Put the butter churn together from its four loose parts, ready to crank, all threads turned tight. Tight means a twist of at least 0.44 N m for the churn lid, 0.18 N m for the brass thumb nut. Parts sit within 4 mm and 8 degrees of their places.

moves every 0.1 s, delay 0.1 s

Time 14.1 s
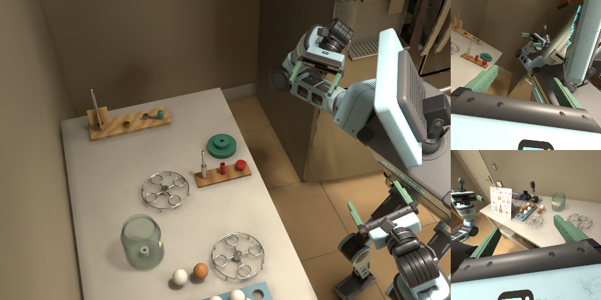C548 R556752534454529416413502548110e550802607 L585756441476507597590465525110e633822389

hold
B502498503
B509492510
B517485519
B525479527
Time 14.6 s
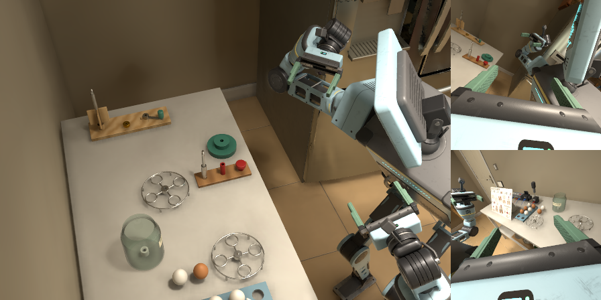C548 R554752533456528415412501547110e547802606 L585756439474507596590465527110e633822388

B531474534
B535470539
B536469541
B536470540
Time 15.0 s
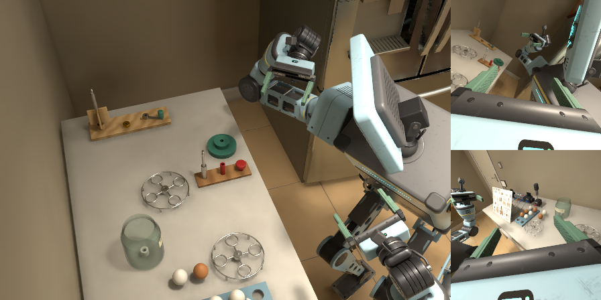C548 R533752521465529411407501537110e521802595 L573756432463507593586465537110e628822387

B533472536
B527476531
B520482524
B513489515
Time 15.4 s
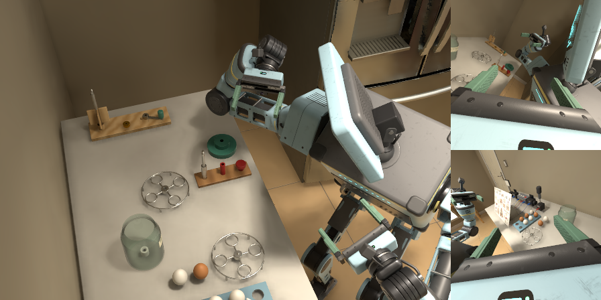C548 R513753508475529408404502527110e493802579 L563756424454507588582465546110e623822384

hold
hold
hold
hold
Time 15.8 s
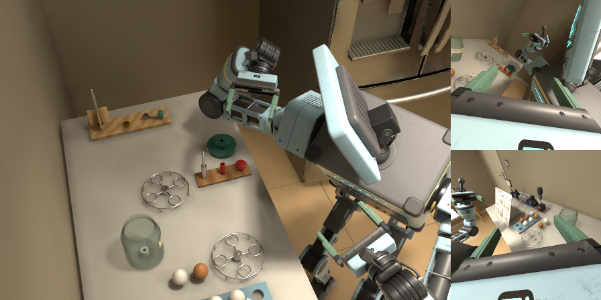C548 R512752506476529407403501525110e487802575 L563756422453507588581465547110e622821384

hold
hold
hold
R500500501
R495499504500502500500
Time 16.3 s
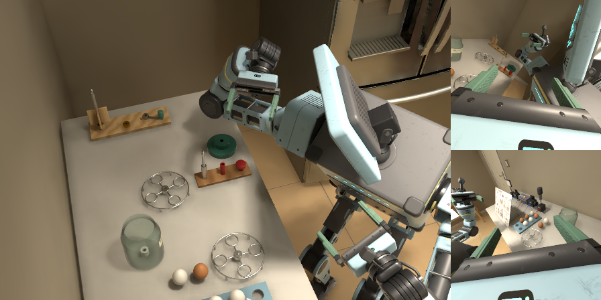C548 R511752506476529407403502525110e487802575 L563756422453507588581465547110e622822384

R489497509501504500495
R481494517502508499500
R472492524503512499490
R462491532503516499500
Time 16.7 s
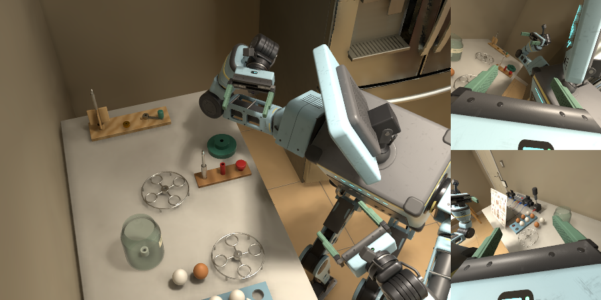C548 R507751510470530409405502532105e487801575 L563756422452507588581465547110e622822384

R456491536504518499495
R461494532503517498500
R469497525503514499500e504498506
R472499522503512499500e508501511
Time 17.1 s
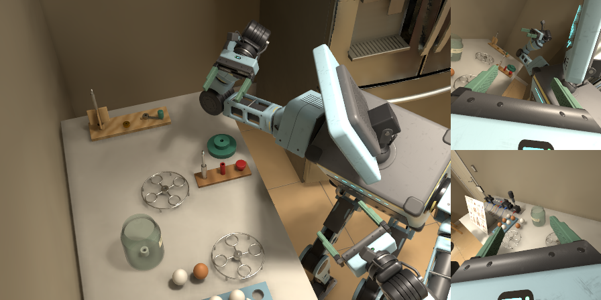C548 R490748524451535421415502553095e488799576 L563756422452507588581465547110e622822384

R471500522502512499494e511501513
R468501524502513498500e512505515
R465503525502514498500e511503512
R461505528503516498495e510506511
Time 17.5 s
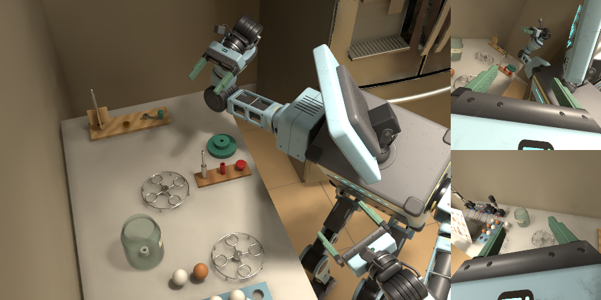C548 R477748534438540432426501568089e492800582 L563756422452507588581465547110e622822384

R455508531503518497500e510506510
R451512533502520496495e513506512
R450516533502520497500e513507511
R450519532502520497495e510508508
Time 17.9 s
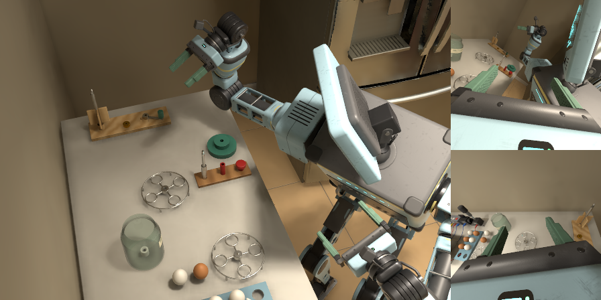C548 R457751547425545452447502585079e497802587 L563756422452507588581465547110e622821384

R450522531502520496500e508507506
R451525529502519496495
R452527527501519497500
R453529525501518497495
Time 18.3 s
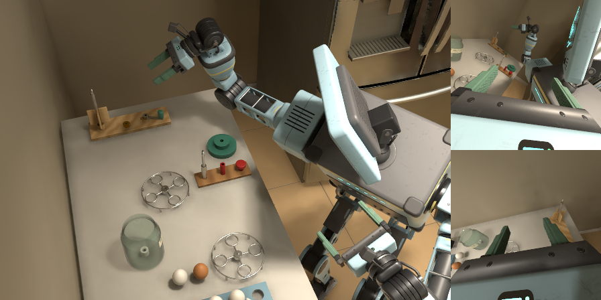C548 R436761560418552477473501596069e501805590 L563756422452507588581465547110e622821384

R454531523500518496500
R455533522500517496496
R455534520500517497500
R456536519500517497496
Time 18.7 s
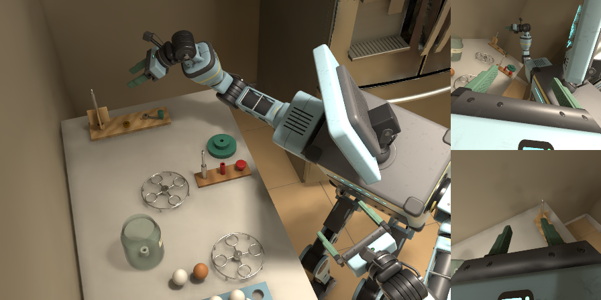C548 R416774571418557500500500600060e501806590 L563756422452507588581465547110e622822384

R457537517499516497500
R461536515499514497497
R467531512499512498500
R475524508499509499500
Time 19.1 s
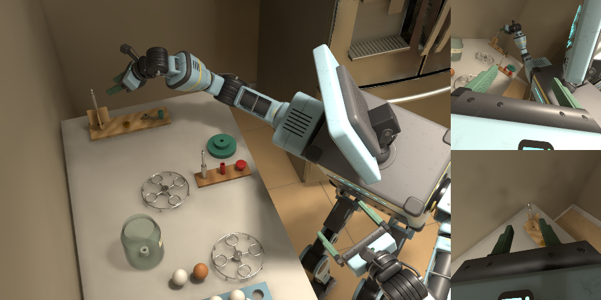C548 R397790579423561519524500597053e498802588 L563756422452507588581465547110e622822384

R484516504499506499500
R491509502
R496503500500501500500
R499501499
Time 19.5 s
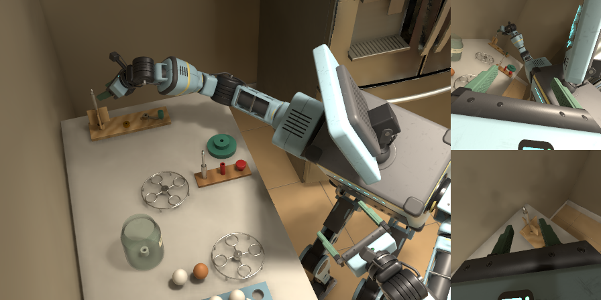C548 R389797582427563526533500594053e495799586 L563756422452507588581465547110e622822384

hold
hold
hold
R497502501
R493506503
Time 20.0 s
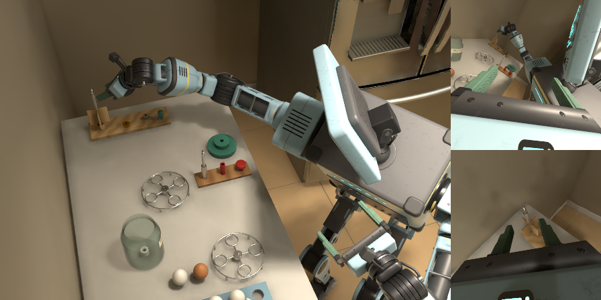C548 R389798582426563526533500594053e495799586 L563756422452507588581465547110e622822384

R488511505
R483515506500500500497
R481517508
R480517508500500500487
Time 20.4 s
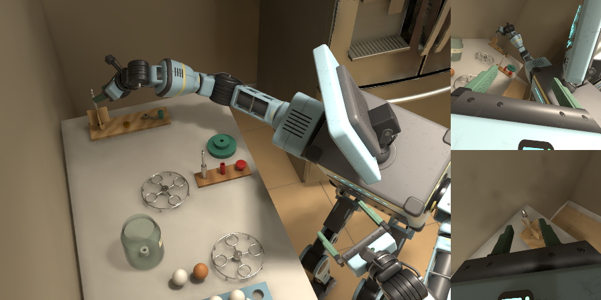C548 R384802584427563526533500594050e494797585 L563756422452507588581465547110e622822384

R482516507
R486513505500500500491
R491508504
R495504502
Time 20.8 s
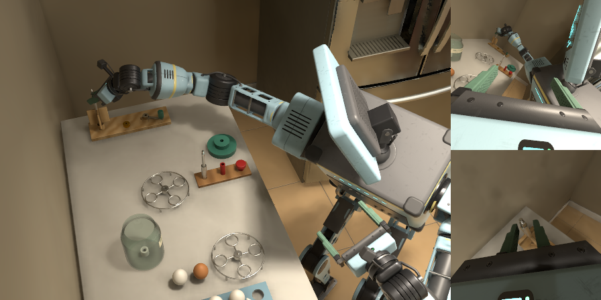C548 R377809587427563526533500594028e491794581 L563756422452507588581465547110e622822384

hold
R499500500
R500500500500500500472
R500500500
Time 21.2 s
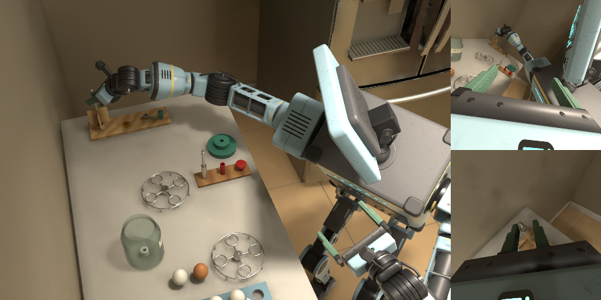C548 R375810587427563526533500594028e490793581 L563756422452507588581465547110e622822384

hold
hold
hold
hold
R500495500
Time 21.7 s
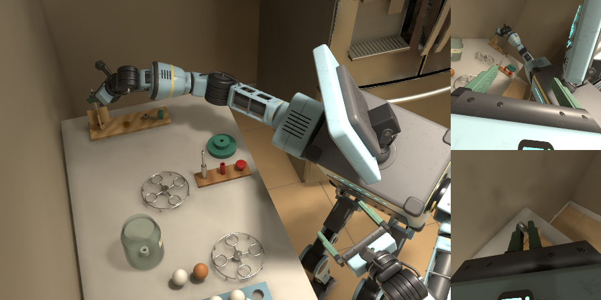C548 R375810588427563526533500594011e490793581 L563756422452507588581465547110e622822384

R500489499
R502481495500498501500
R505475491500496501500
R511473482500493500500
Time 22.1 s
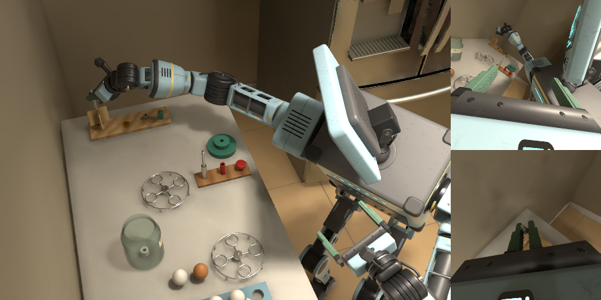C548 R375805586426562525532500595012e490792580 L563756422452507588581465547110e622822384

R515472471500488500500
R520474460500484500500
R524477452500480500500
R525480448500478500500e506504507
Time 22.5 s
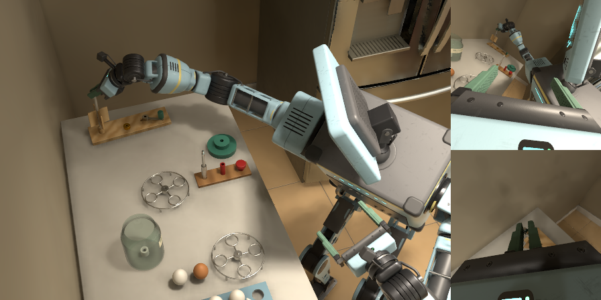C548 R382794575423562512516500599011e492794582 L563756422453507588581465547110e622822384

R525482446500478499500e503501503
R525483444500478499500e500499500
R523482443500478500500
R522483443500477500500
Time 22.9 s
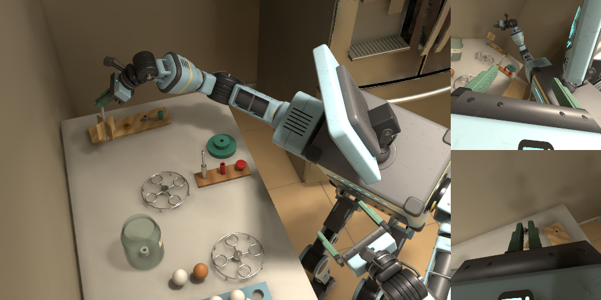C548 R393785552423563487483500599011e493795584 L563756422453507588581465547110e622821384

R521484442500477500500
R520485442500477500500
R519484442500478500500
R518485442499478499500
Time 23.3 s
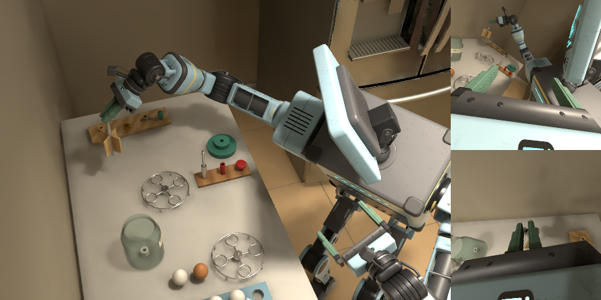C548 R402778527432562462451499587011e490791581 L563756422453507588581465547110e622822384

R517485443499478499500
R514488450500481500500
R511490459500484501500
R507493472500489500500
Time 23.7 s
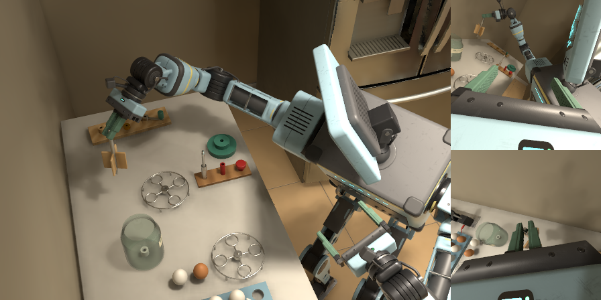C548 R410772503447563443427500568011e486782575 L563756422453507588581465547110e622821384

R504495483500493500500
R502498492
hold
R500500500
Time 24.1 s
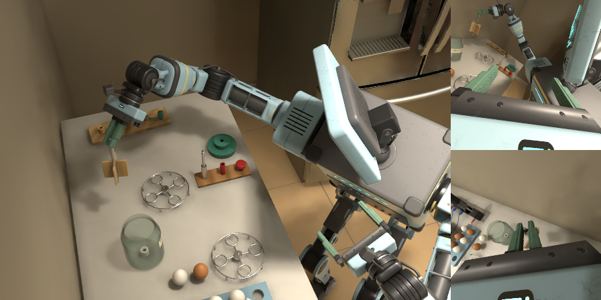C548 R412770494454563437419500559011e485778571 L563756422453507588581465547110e622822384

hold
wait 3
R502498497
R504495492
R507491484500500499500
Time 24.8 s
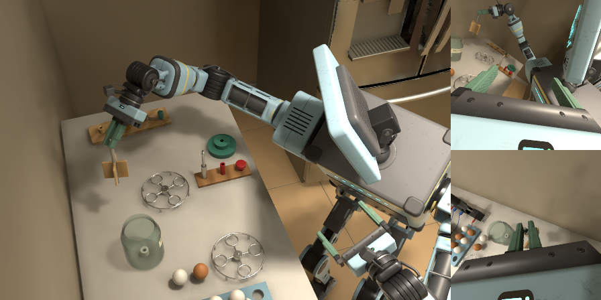C548 R413769493454563437419500559011e485778571 L563756422453507588581465547110e622822384

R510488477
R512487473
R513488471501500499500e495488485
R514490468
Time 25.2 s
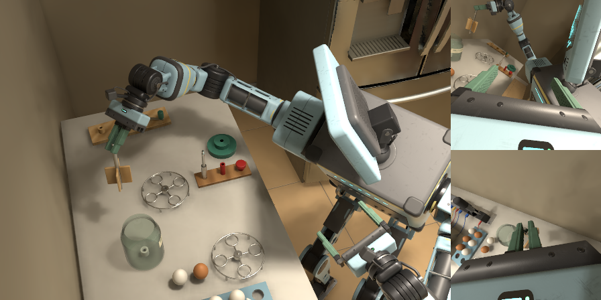C548 R417764483455563437419500559011e483773567 L563756422453507588581465547110e622822384

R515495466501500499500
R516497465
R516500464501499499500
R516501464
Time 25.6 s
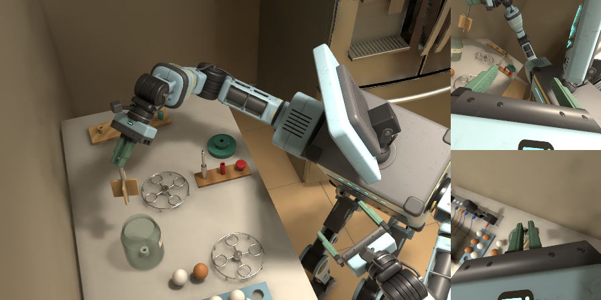C548 R424762468456565438419501559011e481767560 L563756422453507588581465547110e622821384

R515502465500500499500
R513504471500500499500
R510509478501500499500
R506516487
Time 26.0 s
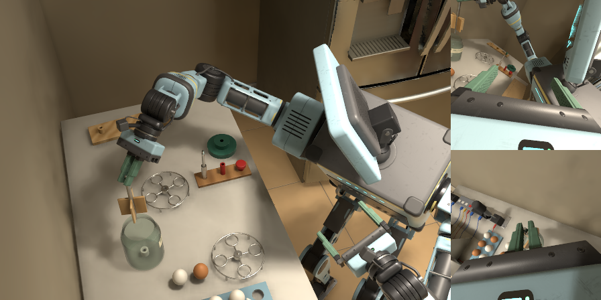C548 R430763454457566439419502558011e480762552 L563756422453507588581465547110e622821384

R503522494
R501527498
R500532500e497516507
R500535501e497519508
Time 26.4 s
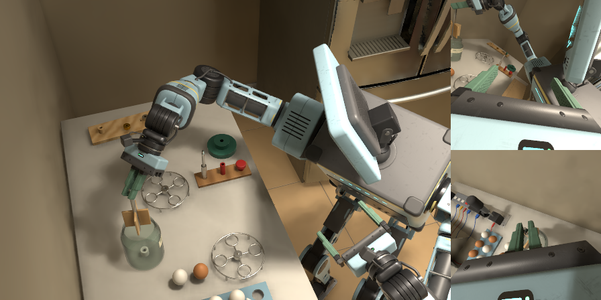C548 R431774451457567439419501559011e480764552 L563756422453507588581465547110e622821384

R500536501
R501534500
R501530500
R500522501500500499500
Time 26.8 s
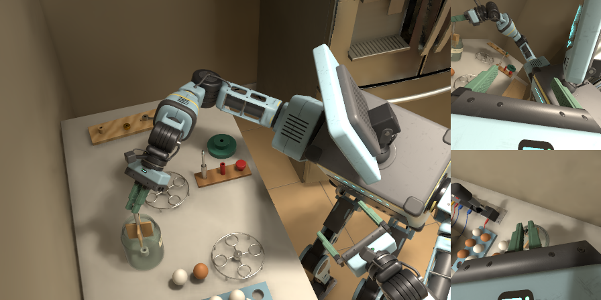C548 R431789451457567439419501559011e479771555 L563756422452507588581465547110e622821384

R500514501
R501506500
hold
R500500500
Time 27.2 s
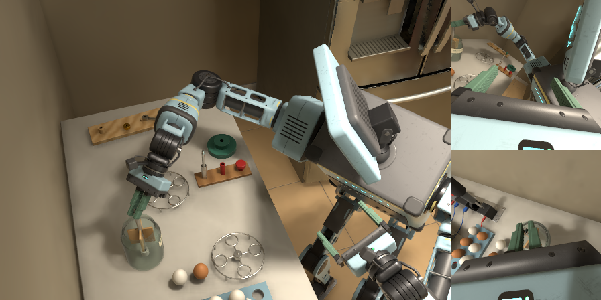C548 R431795451457567439419502559011e479773556 L563756422452507588581465547110e622821384

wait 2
R500502500500500501500
R500504500499500501500
R500505500
R500505500
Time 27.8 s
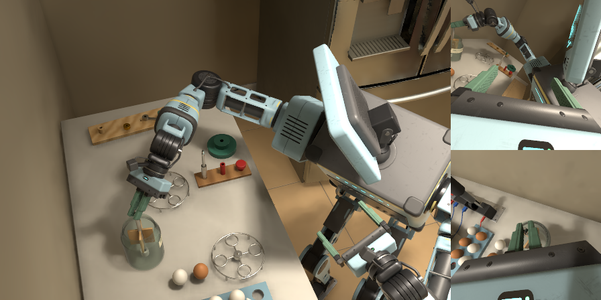C548 R431796451457566439419501559011e479773557 L563756422452507588581465547110e622821384

R500505500
R500505500
R500505501
R500506501
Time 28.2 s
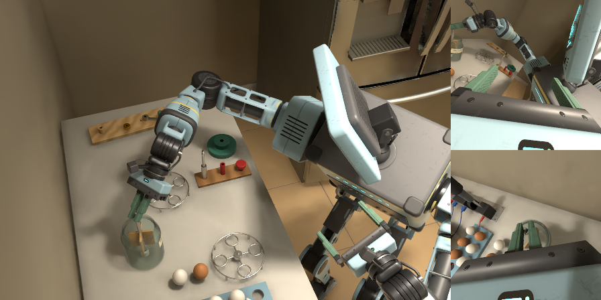C548 R431798451457566438419502559011e479774557 L563756422453507588581465547110e622821384

R500506500
R500506500
R500505500
R500505500
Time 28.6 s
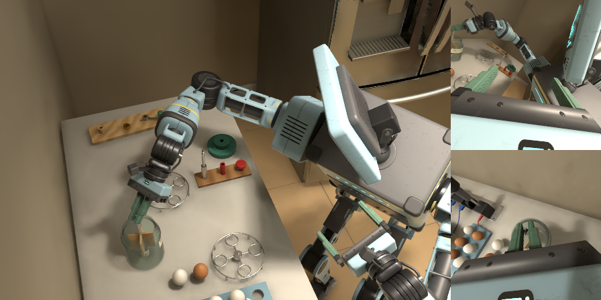C548 R431801451457566438419502559011e479775558 L563756422452507588581465547110e622821384

R501505500
R501505500
R500505500
R500505500
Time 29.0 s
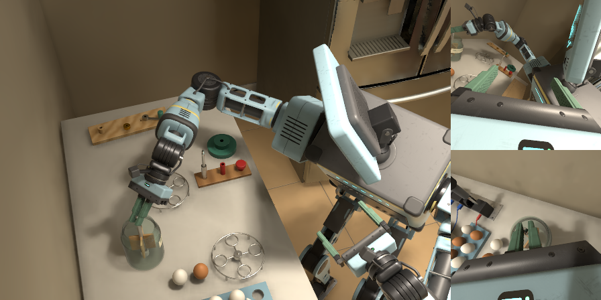C548 R431803451457566438419501559011e479775558 L563756422453507588581465547110e622821384

R500500500
hold
hold
hold
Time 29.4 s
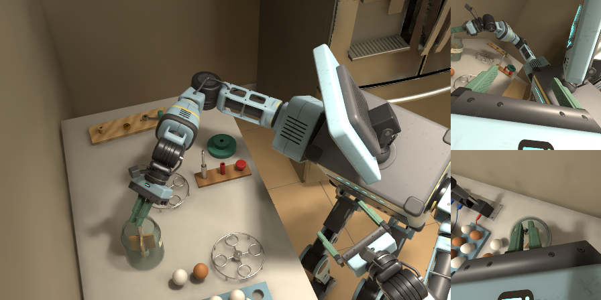C548 R431803451457566438419502559011e479775558 L563756422452507588581465547110e622822384

hold
hold
R500500500500500500519
hold
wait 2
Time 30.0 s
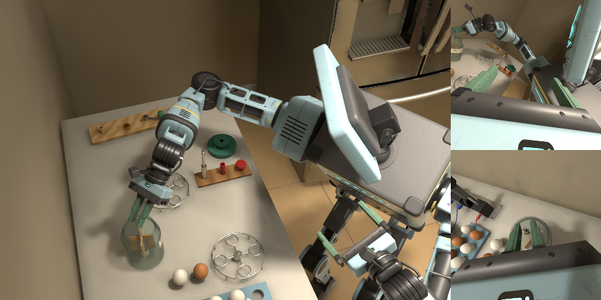C548 R431803451457566438419501559026e479775558 L563756422452507588581465547110e622821384

hold
hold
R501496502
R503492504
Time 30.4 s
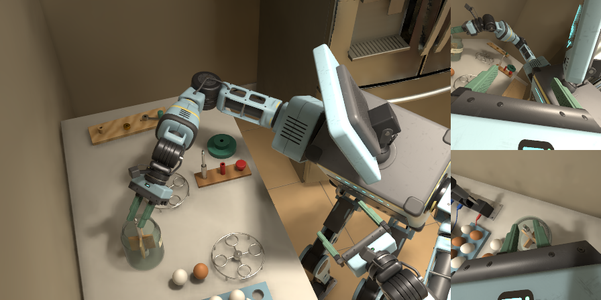C548 R431803451457566438419501559030e479775558 L563756422452507588581465547110e622821384

R505485507
R506480510
R506478518
R505482526501500500505
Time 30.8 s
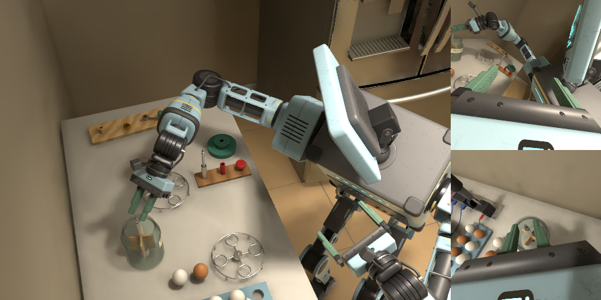C548 R433797454457566438419501559030e480775560 L563756422453507588581465547110e622821384

R503491536
R500500545500500500505
R498509552
R499514555500500500506
